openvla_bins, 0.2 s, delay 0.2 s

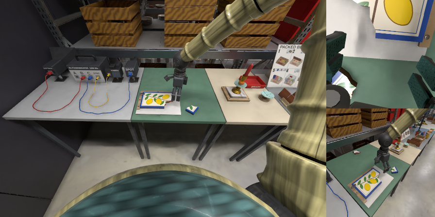R 90 -95 765, -1 65 76, 23 -73 64, 102. Camera 576, 0 -67 -74

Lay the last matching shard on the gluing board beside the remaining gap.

158 145 113 126 152 154 199
